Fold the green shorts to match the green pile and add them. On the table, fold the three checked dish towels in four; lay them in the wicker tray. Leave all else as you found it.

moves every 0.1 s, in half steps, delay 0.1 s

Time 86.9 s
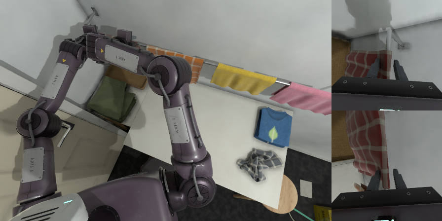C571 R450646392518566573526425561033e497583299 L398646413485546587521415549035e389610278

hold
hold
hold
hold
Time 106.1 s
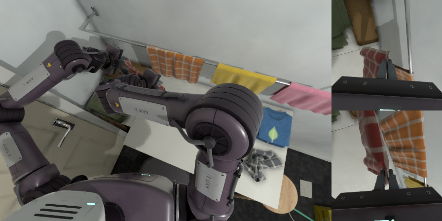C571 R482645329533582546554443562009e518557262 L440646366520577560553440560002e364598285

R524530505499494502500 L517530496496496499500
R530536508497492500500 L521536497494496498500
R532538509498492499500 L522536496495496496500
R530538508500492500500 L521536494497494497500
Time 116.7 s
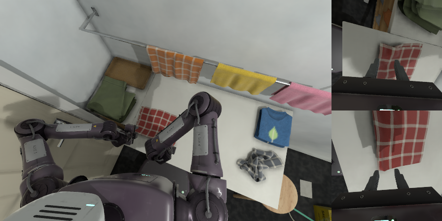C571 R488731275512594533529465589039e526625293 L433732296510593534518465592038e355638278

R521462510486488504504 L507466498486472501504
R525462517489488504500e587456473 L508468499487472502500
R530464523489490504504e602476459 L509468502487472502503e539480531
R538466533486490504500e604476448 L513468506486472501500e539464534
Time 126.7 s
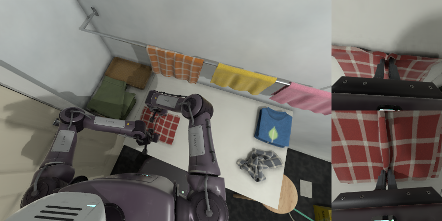C571 R471747326500600500405500531005e518630293 L460747293509596527405500531011e388647292

R500476497 L498478499
R501460498 L500460497e499480507
R501450498 L500450494
R501448498 L500450497
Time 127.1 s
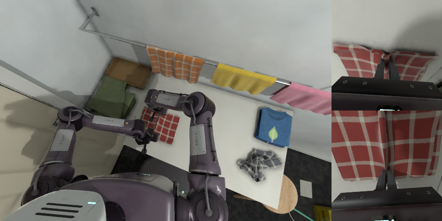C571 R471743326500600500405500531004e520627293 L460742293509596526405500531011e387644293

R500452497 L500452497
R501454498 L500454497
R501458498 L501458498
R501462498500502500500 L501462498499504502500
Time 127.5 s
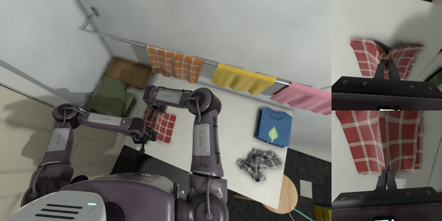C571 R471732326500600500405500531004e523620293 L460732293509596526405500531011e386640294

R501464498500508500500e504476498 L501464496499508502500e499472507
R507466495500512500500 L504466495500512500500e498472506
R512466492500516500500 L505468494500516500500e495478503
R516468488500518500500 L508468494500518500500e493484502
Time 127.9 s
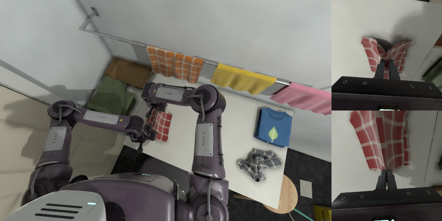C571 R472724326500600500407500537004e526614293 L460724293510596525407500536011e386635295

R522468484500520500500 L509470492500520500500
R527470481500520500500 L512470492500520500500
R531472479500518500500 L514470491500518500500
R535474475500518500500 L514474491502518501500
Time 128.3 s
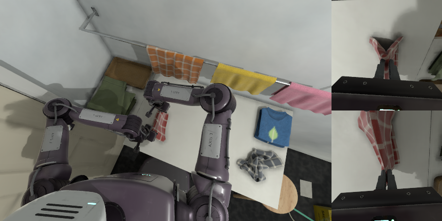C571 R476717323500600500413499550004e533611291 L462717291514596523413500550011e385631296

R539474473500518500500 L516476488500518500500
R542476473498520499500 L519476487500518500500
R545478470498520499500 L519476487500518500500e512468508
R546480469500518500500 L519480487500518500500e516458509
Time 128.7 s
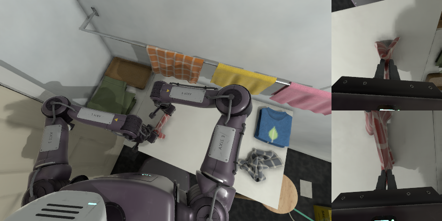C571 R485712318500600500421500562004e544608288 L466712289517596522421500561011e387628297

R548482470500518500500 L519484487500518500500e514472505
R539488473500514500500 L516486488500514500500
R527492481500510500500 L509490492500510500500
R512496489 L502496494500506500500
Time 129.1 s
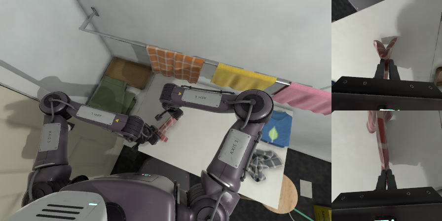C571 R495708312499600500430499571004e555606282 L470708287519596519430500571011e390622298

hold
hold
hold
hold
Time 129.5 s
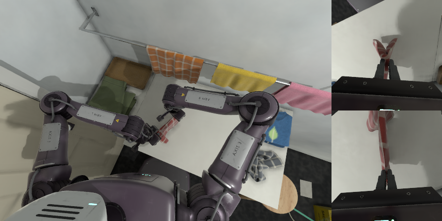C571 R496708311499600500431500573004e556606281 L471707287520596519432500573011e391622298

hold
hold
hold
hold
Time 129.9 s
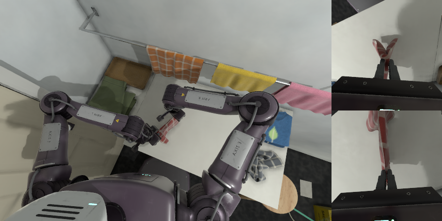C571 R496708311499600500431500573004e556606281 L471707287520596519432500573011e390622298

hold
hold
hold
hold
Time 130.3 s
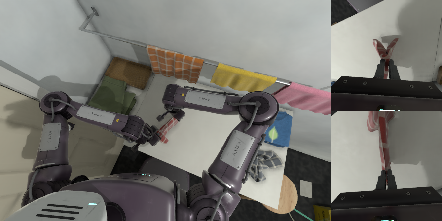C571 R496708311499600500431500573004e556606281 L470707287520596519432500573011e390622298

R501500498 L500500497494500495500
R503500497 L501502496488500489500
R501502496 L501504496485500484500
R501506496 L501506493480500480500
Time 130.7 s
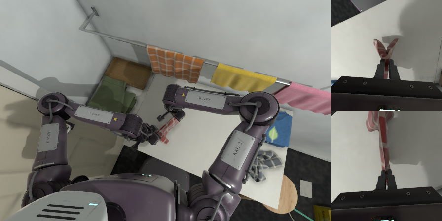C571 R497708311499600500431500573004e557606281 L471708287523596515432506573011e386623297

R501510496 L500510494479500479500
R501512496 L500512494479500479500
R503514497 L501514496479500479500
R501516498 L500514500480500480500
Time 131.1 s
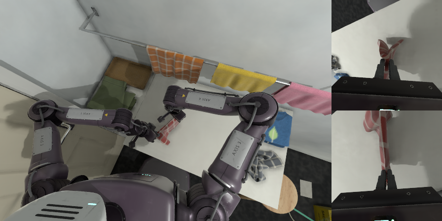C571 R497710310499600500431500573004e557607281 L471710286538593500434527570011e373629292

R498518499 L497518500482500481500
R495520503 L492522503482500481500
R489524509 L486526509480500483500
R484528515e467512519 L481528515483500486500
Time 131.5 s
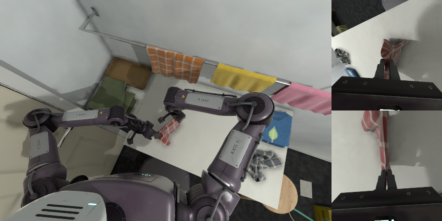C571 R497714310499600500431500573004e556610282 L471714286551585487440546565011e364634286

R480526520 L479524518489500491500e486506488
R479518521 L477520520494498495500e492500493
R479516521 L476518521
R476514524 L475516523500500500500
